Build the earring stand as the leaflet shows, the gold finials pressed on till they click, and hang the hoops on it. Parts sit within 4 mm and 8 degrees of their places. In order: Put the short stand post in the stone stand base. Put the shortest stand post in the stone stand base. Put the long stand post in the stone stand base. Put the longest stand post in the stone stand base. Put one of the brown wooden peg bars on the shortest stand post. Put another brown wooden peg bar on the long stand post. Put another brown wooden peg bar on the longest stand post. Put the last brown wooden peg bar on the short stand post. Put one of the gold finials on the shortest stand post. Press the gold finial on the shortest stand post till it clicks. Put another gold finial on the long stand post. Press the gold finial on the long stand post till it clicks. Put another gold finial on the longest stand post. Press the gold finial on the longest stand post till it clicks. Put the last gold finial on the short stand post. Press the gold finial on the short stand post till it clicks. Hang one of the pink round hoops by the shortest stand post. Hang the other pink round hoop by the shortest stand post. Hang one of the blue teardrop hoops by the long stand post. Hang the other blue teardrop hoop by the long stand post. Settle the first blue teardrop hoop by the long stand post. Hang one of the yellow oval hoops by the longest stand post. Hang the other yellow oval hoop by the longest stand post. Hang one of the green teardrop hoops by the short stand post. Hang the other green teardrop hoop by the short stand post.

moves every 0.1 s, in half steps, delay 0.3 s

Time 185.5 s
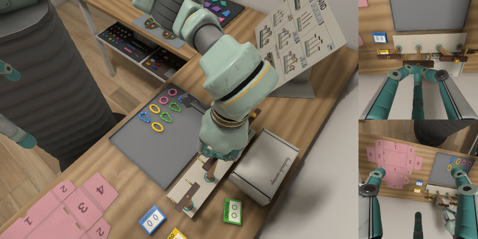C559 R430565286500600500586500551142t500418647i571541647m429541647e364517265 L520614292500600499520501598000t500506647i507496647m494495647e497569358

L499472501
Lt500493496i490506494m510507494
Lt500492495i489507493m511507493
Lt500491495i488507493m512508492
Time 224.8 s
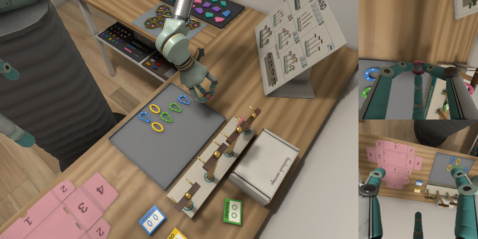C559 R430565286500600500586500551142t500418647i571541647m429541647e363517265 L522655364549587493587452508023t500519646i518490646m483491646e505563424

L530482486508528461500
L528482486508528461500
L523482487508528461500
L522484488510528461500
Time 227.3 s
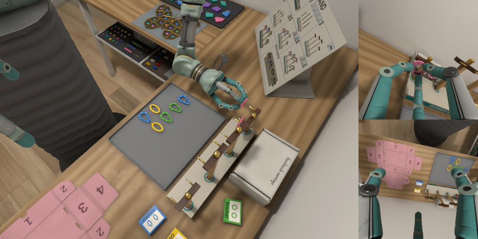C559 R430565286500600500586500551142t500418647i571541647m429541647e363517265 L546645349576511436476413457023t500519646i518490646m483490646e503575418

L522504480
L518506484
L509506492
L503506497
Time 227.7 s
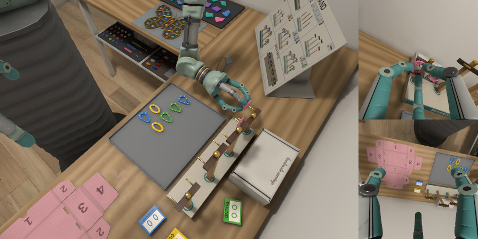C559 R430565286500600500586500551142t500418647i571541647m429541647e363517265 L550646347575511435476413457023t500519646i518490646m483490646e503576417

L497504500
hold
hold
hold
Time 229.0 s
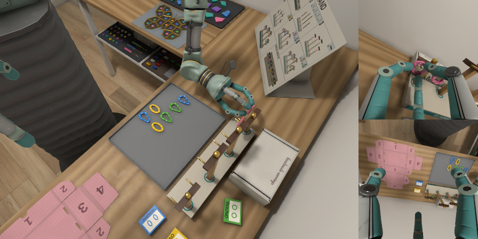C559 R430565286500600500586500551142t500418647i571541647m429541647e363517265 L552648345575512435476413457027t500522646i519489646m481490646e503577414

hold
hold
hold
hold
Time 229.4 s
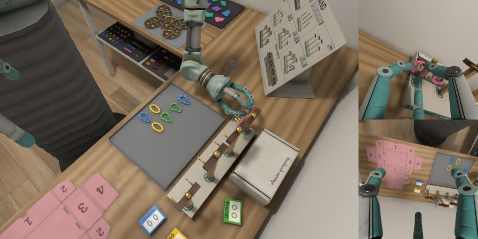C559 R430565286500600500586500551142t500418647i571541647m429541647e363517265 L552648345575512435476413457030t500523647i520488646m480489646e503577414

hold
hold
L484494512500498500500t500503500i503499500m497498501e501496499
L472492523500496503500
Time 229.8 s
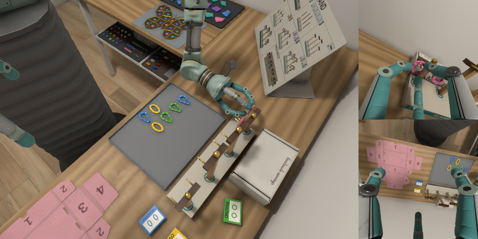C559 R430565286500600500586500551142t500418647i571541647m429541647e363517265 L552648345575512435476413457030t500523647i520488647m480489646e503577414

L462490529499492511500
L460490531501486518500i501499500m499499500
L463490525500478527500
L467494520500474533500
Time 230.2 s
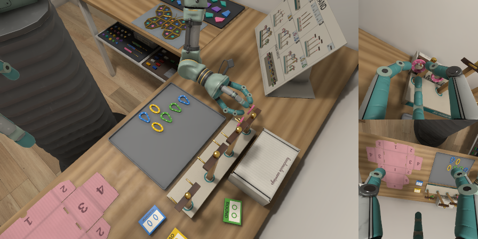C559 R430565286500600500586500551142t500418647i571541647m429541647e363517265 L550647347576512436478413457035t500526647i522488647m478487647e503577415

L469496517500472535500
L470498514501472537500
L468498515501472537500
L465498513500472538500
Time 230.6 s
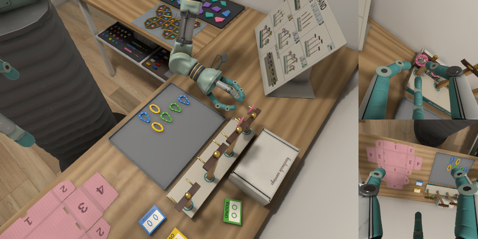C559 R430565286500600500586500551142t500418647i571541647m429541647e363517265 L545647351580525445497411455036t500526647i523487647m478487647e504572419

L464500514500472538500
L462502515500472538500
L460502515501472537500
L460502515500472535500
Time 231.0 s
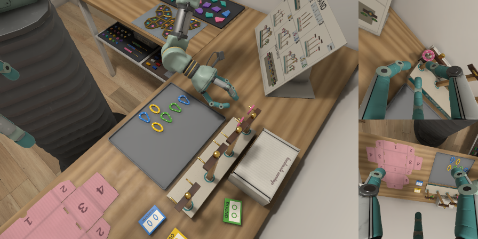C559 R430565286500600500586500551142t500418647i571541647m429541647e363517265 L540648354581543459523413456036t500526647i523487647m478487647e504569421

L458502516500474535500
L455502516498474537500
L454502518500474538500
L453502516500472538500
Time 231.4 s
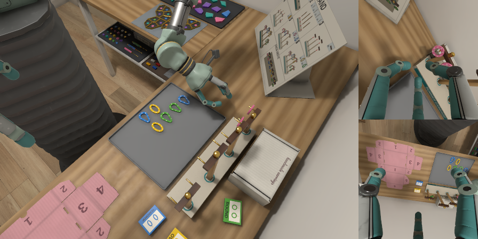C559 R430565286500600500586500551142t500418647i571541647m429541647e363517265 L534649357575559472548421461036t500526647i523487647m478487647e505566422

L450502519500472538500
L450502519498472537500
L447500519498474537500
L447502519498474537500
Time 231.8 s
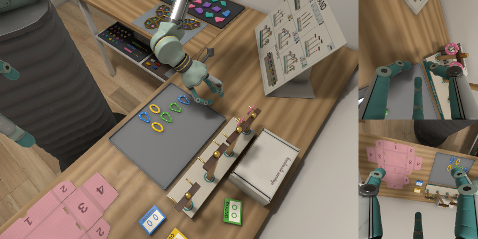C559 R430565286500600500586500551142t500418647i571541647m429541647e364517265 L526651360564575482569434470036t500526647i523487647m478487647e505563423

L445502520498472537500
L447502522498472537500
L447502522498472537500
L447502522500474538500
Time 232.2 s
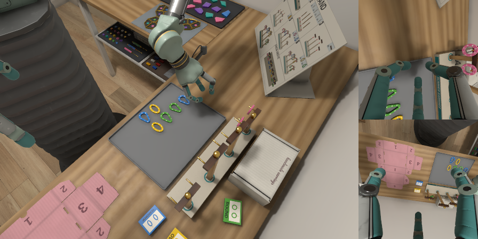C559 R430565286500600500586500551142t500418647i571541647m429541647e364517265 L517652364549587491585450482036t500526647i523487647m478487647e505561425

L448504520500474538500
L451506520498472537500
L455510519500472535500
L461512517498472534500
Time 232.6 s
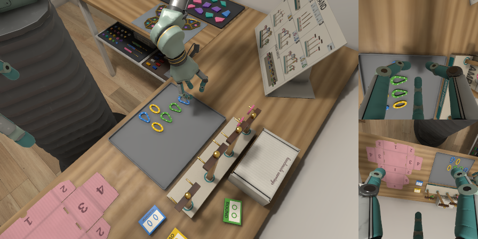C559 R430565286500600500586500551142t500418647i571541647m429541647e364517265 L508653367530595497595470497036t500526647i523487647m478487647e505559427

L471514513499474531500
L481514509497478527500
L488510505499484517500
hold
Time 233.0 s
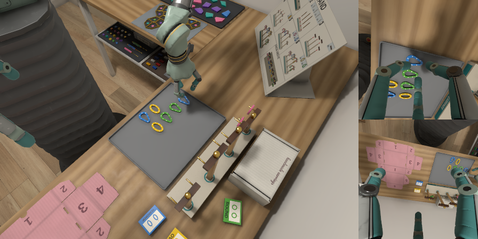C559 R430565286500600500586500551142t500418647i571541647m429541647e364517265 L501655371511599500599490513036t500526647i523487647m478487647e505557428

hold
hold
L496518501500498500500
L494538503501494501500
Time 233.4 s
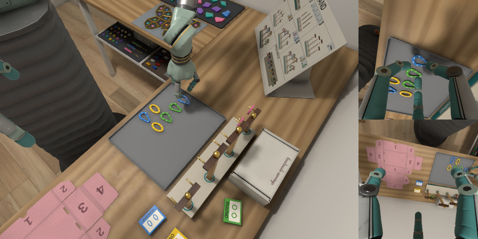C559 R430565286500600500586500551142t500418647i571541647m429541647e363517265 L499657371501600500598499521036t500526647i523487647m478487647e505557429

L494552503e506526471
L496550501500494500500e506524471
L497540500
L497528500
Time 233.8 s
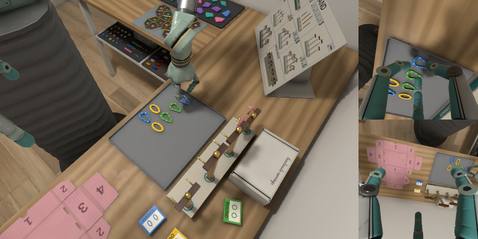C559 R430565286500600500586500551142t500418647i571541647m429541647e363517265 L499661372500600500597500523036t500526647i523487647m478487647e505559428

L497516500
L496506501500500500500
hold
hold
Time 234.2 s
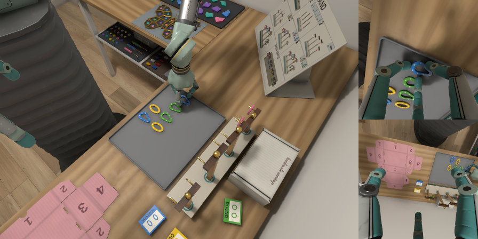C559 R430565286500600500586500551142t500418647i571541647m429541647e363517265 L499668372500600500597500525036t500526647i523487647m478487647e505562424

hold
Lt500495500i496502500m504503500
Lt500494500i495503500m505503500
Lt500494500
Lt500500499m500501499
Lt500495497i495503497m505504497
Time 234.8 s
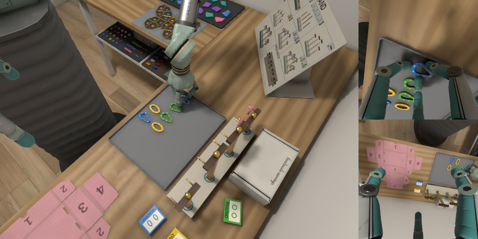C559 R430565286500600500586500551142t500418647i571541647m429541647e363517265 L498669372500600500597500525035t500525647i522487647m478487647e505563424

Lt500492497i492504496m509506496
Lm508505497
L499498501
Lt500497499
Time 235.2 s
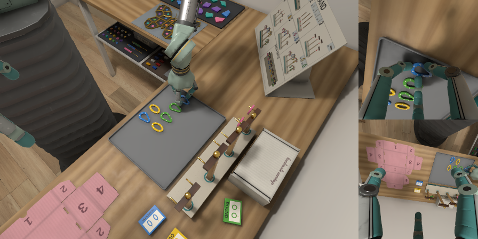C559 R430565286500600500586500551142t500418647i571541647m429541647e363517265 L498669372500600500597500525028t500522646i518489646m481489646e505562424

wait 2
L499490501
L500478500499500499500
L503462494495500494500
L506452486489500488500
L513446469482500481500
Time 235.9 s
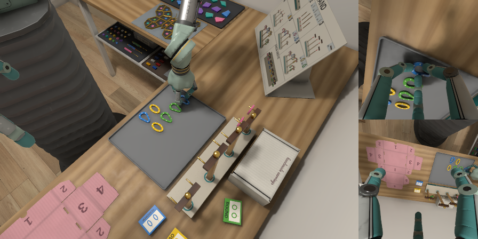C559 R430565286500600500586500551142t500418647i571541647m429541647e364517265 L498668371500600500597500525023t500519646i517490645m483490646e505562424

L519446453477498475500
L528448436473498470500
L533452427472498469500
L536456418470498467500
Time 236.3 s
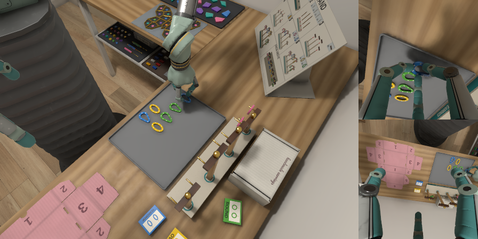C559 R430565286500600500586500551142t500418647i571541647m429541647e363517265 L500662369505600495597496525023t500519646i517490645m483490646e505559427

L532458417469498466500
L531460418468498465500
L526462422469498463500
L522462426469498463500
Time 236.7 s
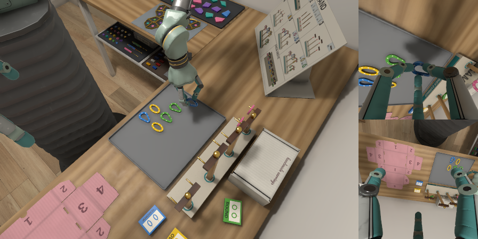C559 R430565286500600500586500551142t500418647i571541647m429541647e363517265 L506654357522596480595485528023t500519646i517490645m483490646e505559427

L519464432471498465500
L514466436471498465500
L513466440471498465500
L510468445471498465500
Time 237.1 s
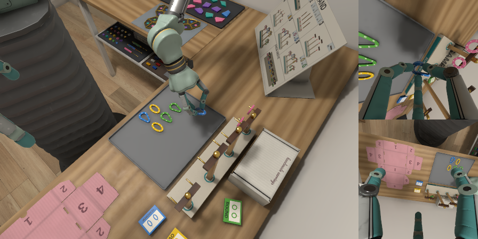C559 R430565286500600500586500551142t500418647i571541647m429541647e363517265 L511648343540584464590471533023t500519646i517490645m483490646e506563423

L508468449471498465500
L506472456471498465500e493542469
L503474459471498465500e492542467
L503476462471498465500
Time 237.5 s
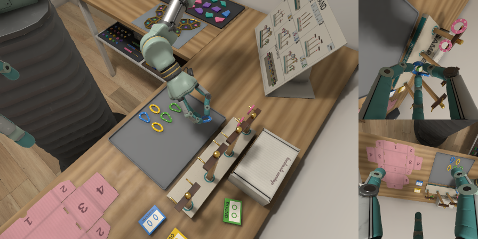C559 R430565286500600500586500551142t500418647i571541647m429541647e364517265 L514642332555568451583461540023t500519646i517490645m483490646e505569418

L505478463471498465500
L509482468471498465500
L508486471471498465500
L510490475473500468500
